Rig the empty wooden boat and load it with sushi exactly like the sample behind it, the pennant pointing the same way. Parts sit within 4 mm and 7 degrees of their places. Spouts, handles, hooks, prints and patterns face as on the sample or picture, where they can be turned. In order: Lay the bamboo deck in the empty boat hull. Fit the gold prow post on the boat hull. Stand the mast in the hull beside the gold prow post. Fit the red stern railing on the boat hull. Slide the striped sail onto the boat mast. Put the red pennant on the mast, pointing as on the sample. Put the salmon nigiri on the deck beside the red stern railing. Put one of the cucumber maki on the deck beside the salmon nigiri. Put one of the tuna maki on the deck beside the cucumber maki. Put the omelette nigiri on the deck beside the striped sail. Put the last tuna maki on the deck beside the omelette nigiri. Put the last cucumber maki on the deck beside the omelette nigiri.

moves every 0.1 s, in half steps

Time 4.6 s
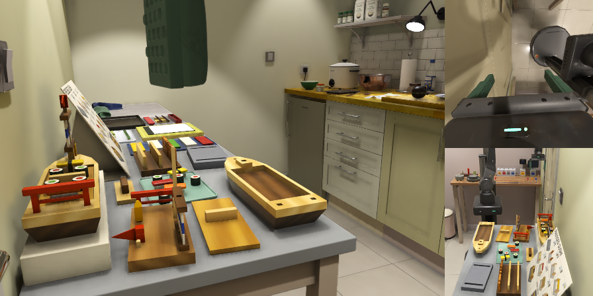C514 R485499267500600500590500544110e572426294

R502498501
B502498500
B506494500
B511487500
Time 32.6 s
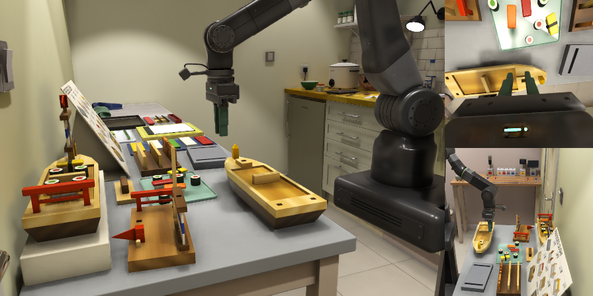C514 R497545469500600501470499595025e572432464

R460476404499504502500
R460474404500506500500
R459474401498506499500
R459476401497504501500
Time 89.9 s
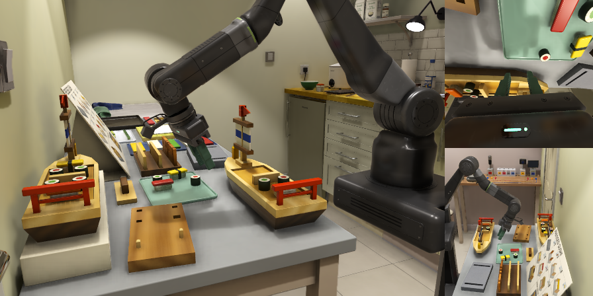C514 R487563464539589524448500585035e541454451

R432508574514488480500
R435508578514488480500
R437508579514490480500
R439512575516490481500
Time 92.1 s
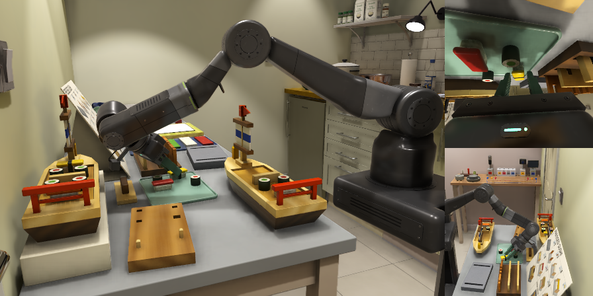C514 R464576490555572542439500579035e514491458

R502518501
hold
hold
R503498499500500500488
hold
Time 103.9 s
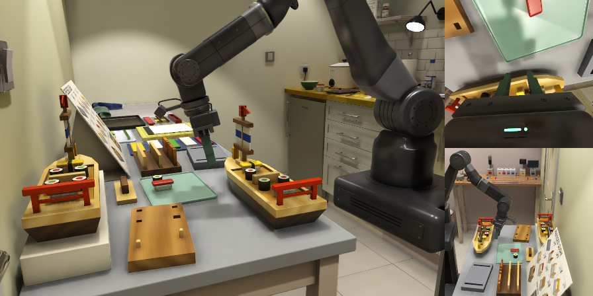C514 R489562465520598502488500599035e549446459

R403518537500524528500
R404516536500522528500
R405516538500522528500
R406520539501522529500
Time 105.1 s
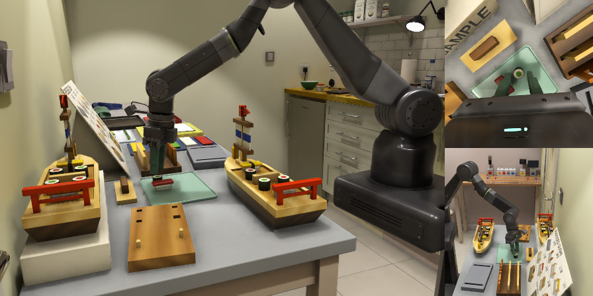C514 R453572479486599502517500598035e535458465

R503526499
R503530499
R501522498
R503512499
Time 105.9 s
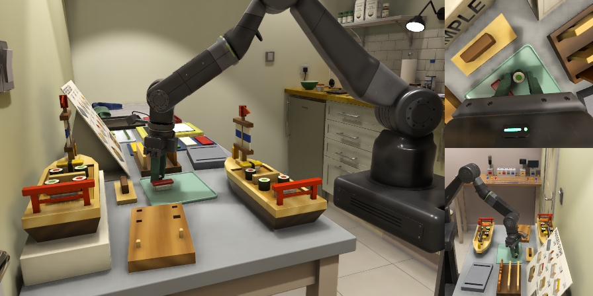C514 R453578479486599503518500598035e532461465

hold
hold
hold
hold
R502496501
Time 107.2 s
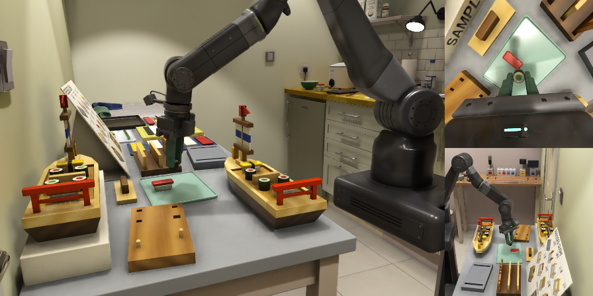C514 R469564467487599506542500591025e548446458

R583480440500538500500
R583480440500538500500
R584480441500538500500
R585480444498538499500
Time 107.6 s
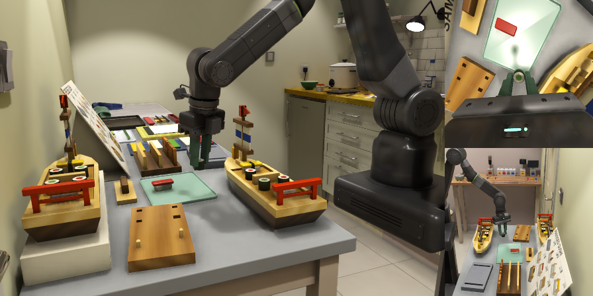C514 R487559454489599510566500575025e561439452

R587482456498538499500
R593484474498538499500
R598488500498536499500
R600494523500536500500
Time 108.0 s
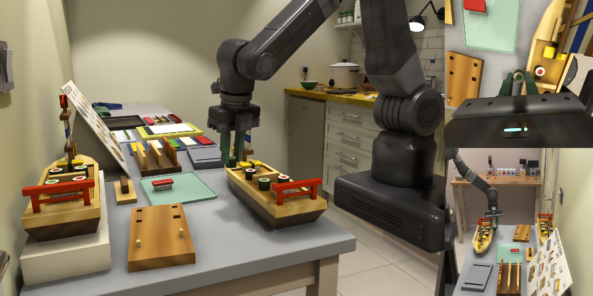C514 R506556448492599512584500554025e575432452

R597500544500532500500
R589506554498528499500
R564514545499520497500
R539518528501512498500
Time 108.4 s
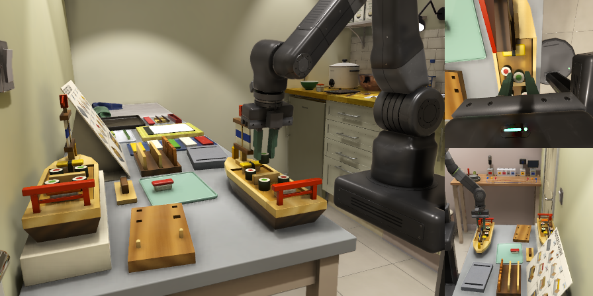C514 R525558457495599513593500536025e585428457

R516514512
hold
R502500501
hold
R502500501
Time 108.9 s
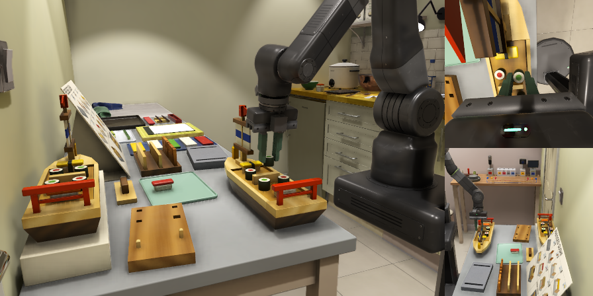C514 R527559458495599514594500534025e585428457

R502514501
R501530498
R501534498
R502528501500500500507
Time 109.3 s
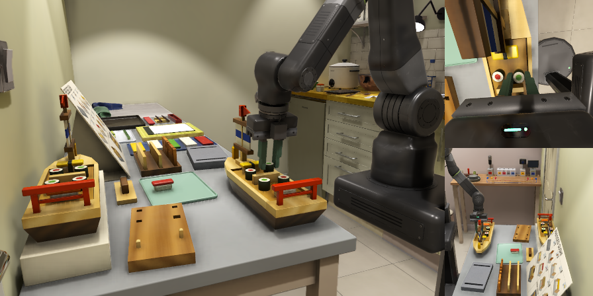C514 R526565458495599514594500534025e580430455

hold
hold
R502498501
R502500501
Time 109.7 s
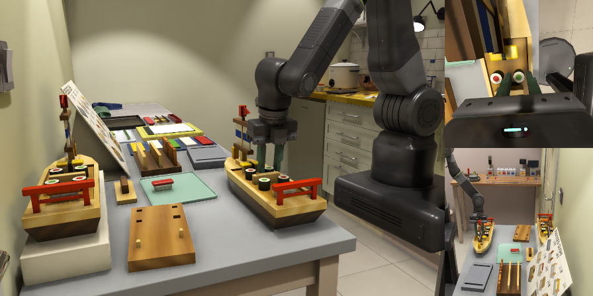C514 R527566458495599514594500534032e579431454

hold
hold
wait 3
R500500504
hold
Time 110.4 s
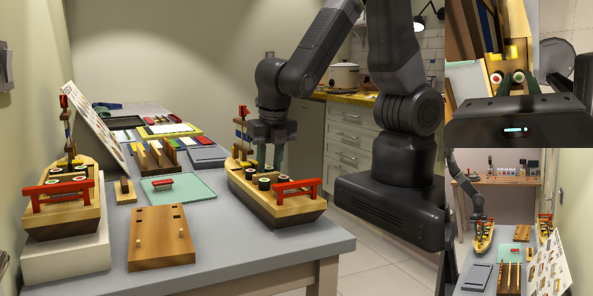C514 R527566458495599514594500534032e578431454

hold
hold
R502472501
R503444499
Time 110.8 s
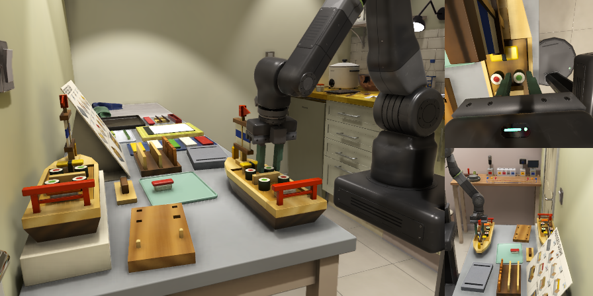C514 R526565458495599514594500534032e580430455

R512424496496500500500
R520418491492500498518
R530416481487500495500
R538420476484500492500
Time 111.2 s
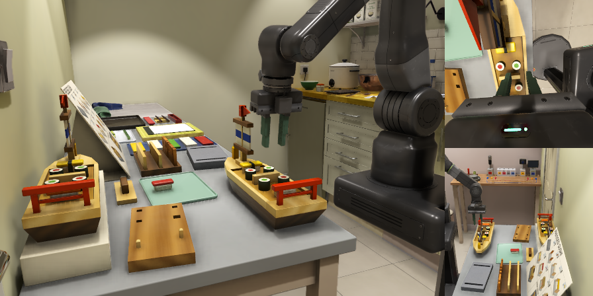C514 R530547456497600508594500534032e598425462

R534438478485500493500
R524460487490500497500
R513482494
R504494500498500499500
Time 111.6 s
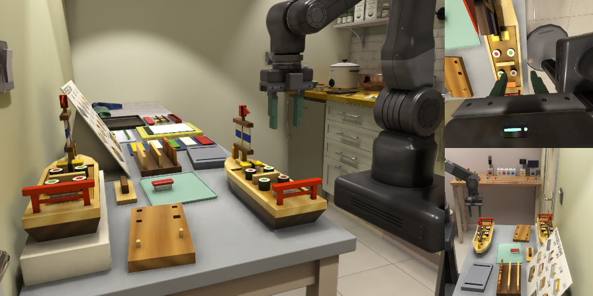C514 R535538452499600501594501534050e609424467

hold
hold
hold
hold
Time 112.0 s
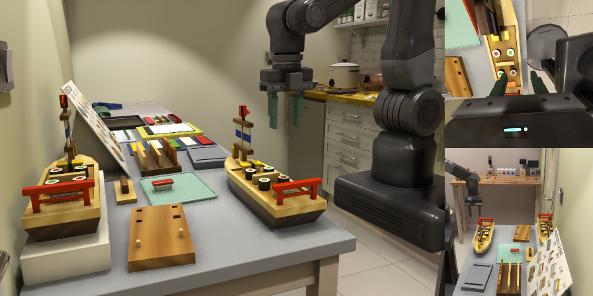C514 R535538452500600500594500534050e609424467

hold
hold
hold
hold
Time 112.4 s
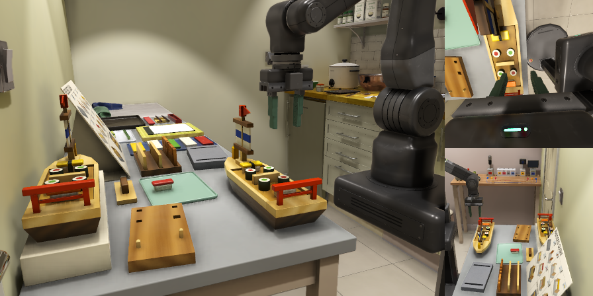C514 R535538452500600500594500534050e608424467

hold
hold
hold
hold
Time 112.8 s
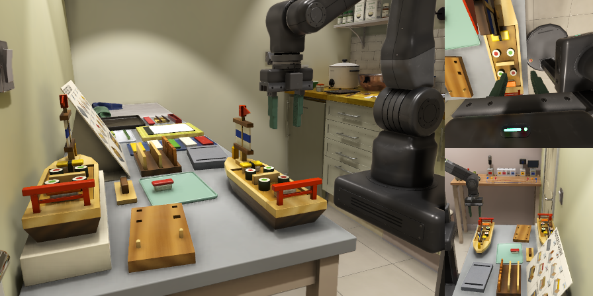C514 R535538452500600500594500534050e608424467

done
